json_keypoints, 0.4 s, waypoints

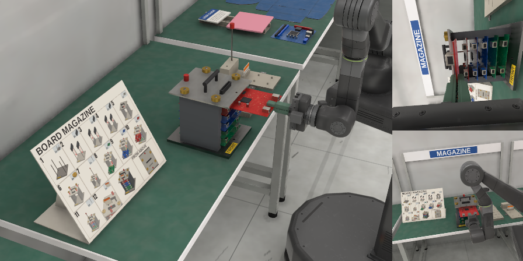R 210 412 978, 97 25 0, 0 0 -100, 1. Base. Camera -606 1736 1906, 54 -63 -55, -76 -65 0
{"arm": {"points": [94.0, 381.7, 978.6, 210.2, 411.8, 989.1, 210.2, 411.8, 967.6]}, "base": [0.0, 0.0, 0.000]}

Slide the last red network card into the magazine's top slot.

{"arm": {"points": [135.4, 396.1, 978.1, 252.0, 424.7, 988.5, 252.0, 424.7, 968.1]}}
